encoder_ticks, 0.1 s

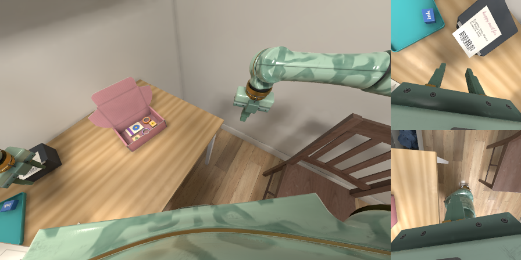R joints 98 52 -99 116 117 -99 118, 428 -227 211, 1 0 -100, -39 -92 0, 0. L joints 70 95 -91 107 91 -75 118, 328 563 116, 5 20 -98, 98 -22 0, 48. Torso joints 339. Base. Head -6 57. Camera 136 -8 602, 55 -6 -83, -11 -99 0
3162,2644,924,3373,3379,920,3385,0,2840,3126,1011,3268,3082,1199,3396,48,339,0,0,2048,1974,2691

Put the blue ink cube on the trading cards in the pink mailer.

3163,2644,924,3373,3380,919,3386,0,2871,3179,962,3180,3126,1248,3320,48,338,0,0,2048,1974,2691
